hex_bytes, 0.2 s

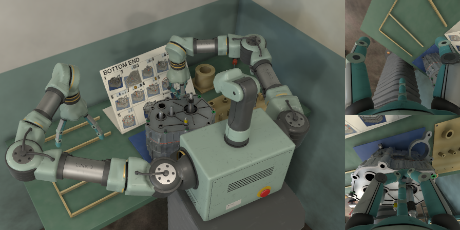R 32 1097 1230, 4 100 -2, 98 -4 -17, 0, tips 0 -2 144, 5 2 145, -6 3 145. L -316 983 916, 0 100 1, -24 0 97, 142, tips 0 82 146, 71 -41 147, -71 -41 147. Base. Camera 1295, 0 70 71, 100 0 0

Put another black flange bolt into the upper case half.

800800800800800800FFF80080080080F7EA7FF800800800800800800800800800000800800800800800800800800800800800800
